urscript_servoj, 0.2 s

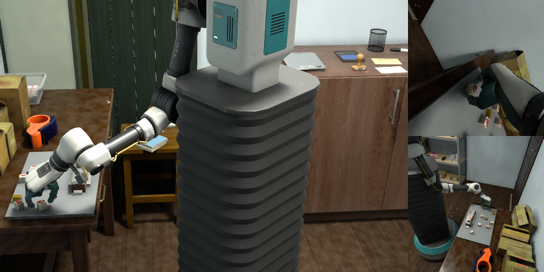R joints 9 1 72 -31 -51 22, 477 -325 786, -9 -33 -94, 97 -26 0, 22, tips 15 21 124, 15 72 126, 6 43 74, -10 40 66, -21 39 59. Torso joints 449. Base. Camera 1103 974 1712, -62 -63 -46, -72 70 1
servoj([0.1522, 0.0243, 1.2617, -0.5441, -0.8938, 0.3792])
rq_move(198)
set_thumb([0.015, 0.021, 0.124])
set_index([0.015, 0.072, 0.126])
set_middle([0.006, 0.043, 0.074])
set_ring([-0.010, 0.040, 0.066])
set_little([-0.021, 0.039, 0.059])
set_torso([0.449])
set_base([0.000, 0.000, 0.0000])

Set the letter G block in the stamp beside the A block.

servoj([0.1529, 0.0229, 1.2625, -0.5451, -0.8951, 0.3784])
rq_move(218)
set_thumb([0.015, 0.026, 0.124])
set_index([0.015, 0.066, 0.126])
set_middle([0.006, 0.044, 0.073])
